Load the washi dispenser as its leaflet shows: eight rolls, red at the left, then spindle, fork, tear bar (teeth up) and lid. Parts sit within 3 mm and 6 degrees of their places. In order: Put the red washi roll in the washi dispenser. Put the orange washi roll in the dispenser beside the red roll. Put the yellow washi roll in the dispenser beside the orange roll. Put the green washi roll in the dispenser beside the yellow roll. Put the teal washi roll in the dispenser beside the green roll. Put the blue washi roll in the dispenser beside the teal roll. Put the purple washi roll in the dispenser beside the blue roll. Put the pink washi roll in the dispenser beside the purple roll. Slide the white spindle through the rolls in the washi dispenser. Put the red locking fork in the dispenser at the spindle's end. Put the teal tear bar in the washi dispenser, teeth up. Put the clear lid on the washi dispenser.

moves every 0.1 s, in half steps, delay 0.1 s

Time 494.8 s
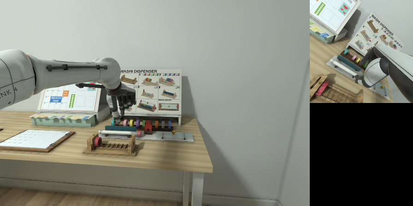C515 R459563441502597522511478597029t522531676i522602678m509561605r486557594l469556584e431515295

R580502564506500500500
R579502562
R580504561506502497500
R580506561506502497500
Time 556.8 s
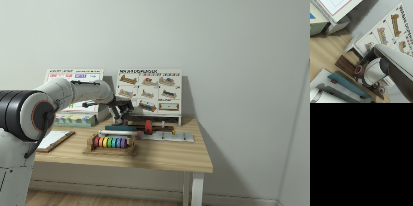C515 R452584477529594520512475596021t522536676i521594678m509562598r486557588l470557578e430527328

R511444455m500500496r500501496l500501497
R517452429m500500496r500501496l500501497
R521470411m500500496r500501496l500501497
R523482401
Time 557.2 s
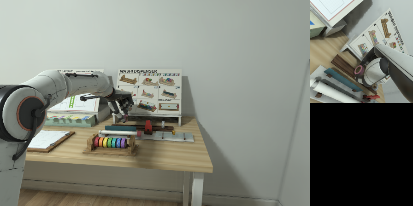C515 R454575465529593521512475596021t522536676i521594678m509562593r486558583l470559575e430520313

R523490401m500501497r500501497l500501498
R524498400
R524500400m500502498r499502498
R524500400
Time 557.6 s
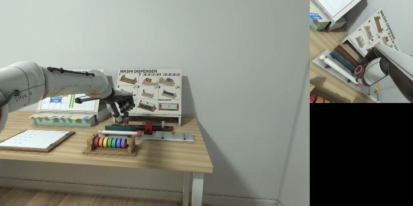C515 R459573444529593522511474596022t522536676i521594678m509563589r486559580l469560572e429515292

R522500400496500501500
R523500404
R521500414
R516502434
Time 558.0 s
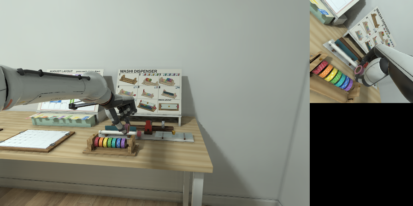C515 R464573423529593522511474596022t522536676i521594678m509564588r485560579l469560572e426515273

R510500456
R504500482
hold
hold
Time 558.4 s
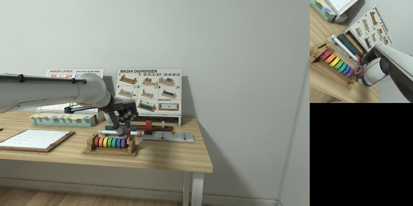C515 R466573415529593521511475596022t522536676i521594678m509564588r485560579l469560572e424516269

hold
R500510500
R500522500
R501534501
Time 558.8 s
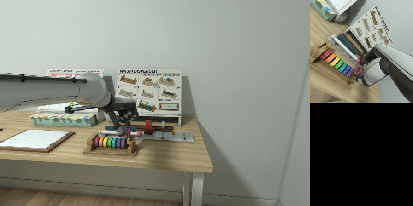C515 R465575415529594520512476596022t522536676i521594678m509564588r485560579l469560572e424516269

R501540501
R500540500
R499530499500498500500
R499520499
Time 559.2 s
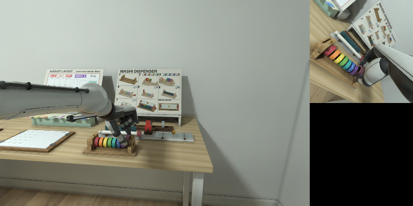C515 R466583416529594520511476596022t522536676i521594678m509564588r485560579l469560572e425516270

R501514499
R501508499
hold
hold
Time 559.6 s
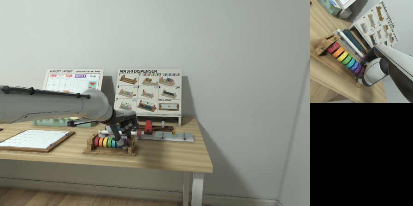C515 R466586415529594520511476596022t522536676i521594678m509564588r485560579l469560572e425516271

Rt501512497i502489497
Rt500504499i501496499
Rt500499500i500501500
Rt500499500i500501500
Rt500498500i500502500
Rt500498500i500502500
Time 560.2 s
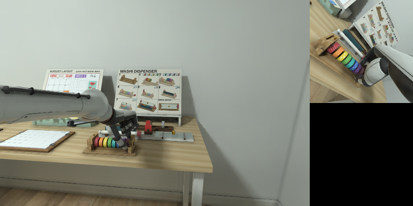C515 R466586415528594520511476596025t521534676i521596678m509564588r485560579l469560572e425516271

Rt500496500i500506500m500499503r500499502l500499502
Rt500497500i500505500m500499508r501496504
Rt500499500i500503500m500499508r500498509l501497507
Rm499500509r500499506l502496506
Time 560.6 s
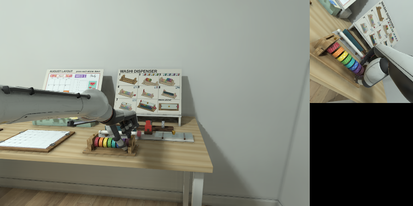C515 R466586415528594520511476596031t521530676i521602678m509563594r486558582l469559574e425516271

R500498500t500501500m499500508r500500504l501498507
R500486500m500499507r500500503l501499506
R500470500m500499505r500500503l500501504
R501450501r500500503l500500503
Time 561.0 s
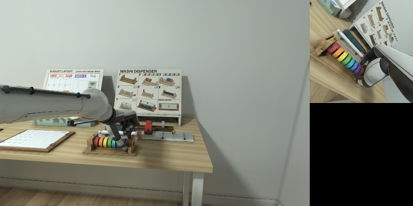C515 R466584416529594520511476596030t521531676i521602678m509562603r486557589l470555583e425516270

R500442508500500503500r500500503
R494452531500498508500r500500503
R487474558500496514500l501500500
R483494579501496518500
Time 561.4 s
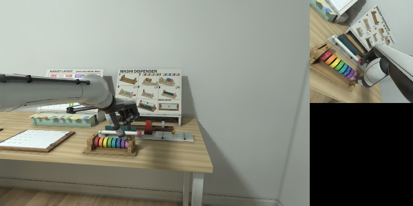C515 R464573420524595521511476597029t521531676i521602678m509562605r486557593l469556585e426515276

R479510589504494521500
R480516588506494523500
R483516582506496520500
R487512558506496514500
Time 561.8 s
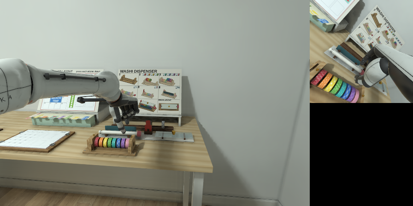C515 R459575439509597522511477597029t521531676i521602678m509562605r486557593l470556585e431515295

R490506535504498510500
R496500516
hold
hold
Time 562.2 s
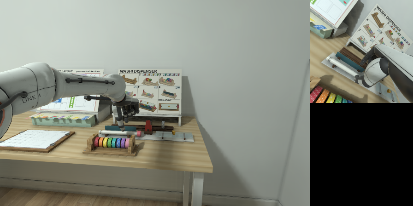C515 R457577447503597523511477597029t521531676i521602678m509562605r486557593l470556585e432516299

hold
R501508499t500502500i500497500
R501520499t500504500i500494500
R500528497501500501500t500504500
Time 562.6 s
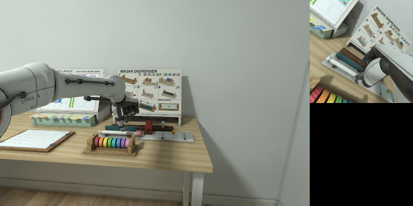C515 R458578447503597524511476596028t521532676i521601678m509562605r486557593l470556585e432516299

R500530497t500504500i500494500
R500530497t500503500i500495500
R501528499t500503500
R501520499t500499500i500499499
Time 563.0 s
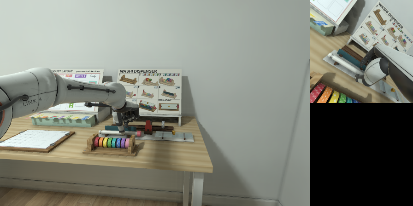C515 R458585447503597524511476596020t522537676i522594678m509562605r486557593l470556585e432516299

R500516497t500503500i500495499r500500499l500500499
R499508499t499501500i499500500r500500501l500499500
Rt500503500i500498500r500499500l500499500
Rt501509498i501492498m500500497r500500497l500500497
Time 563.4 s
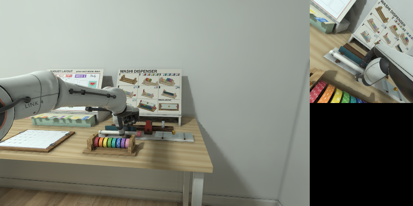C515 R457588447503597524511476596017t521539676i522592678m509562605r486557593l470555584e432516300

Rt500501500i499501500m500500501r499500500l500501500
Rt500501501i499500501m500500501r500500501
Rt499503501i500497501l501500502
Rt500510500i501489500
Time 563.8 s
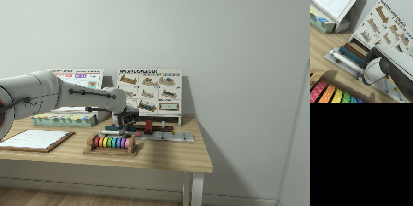C515 R457588447503597524511476596014t522541677i522591678m509562605r486557593l469556584e432516300

Rt500503499i500497499
Rt501507498i501493498m500500498r500501498l500500498
Rt501513496i502488495m500499495r500500496l500500496
R501496499t502517495i503484495r500500496l501501496
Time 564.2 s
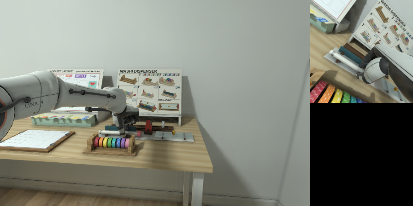C515 R457588447503597524511476596005t522547676i522584678m509562604r486557593l470556583e432516300

R501484499t501517495m500500495r500500496l501501496
R501468496t501516495m500500495r500500496l501501496
R506452492r500500496
R513446482m500500496r500501496l500501497
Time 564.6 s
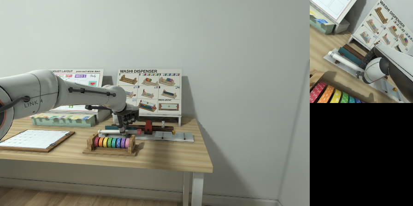C515 R458584446503597524511475596003t521548676i523583677m509562598r486557587l470557578e432516298

R530462462m500500496r499501496l500501497
R548480444
R569496445m500500496r499501496l500501497
R586504456
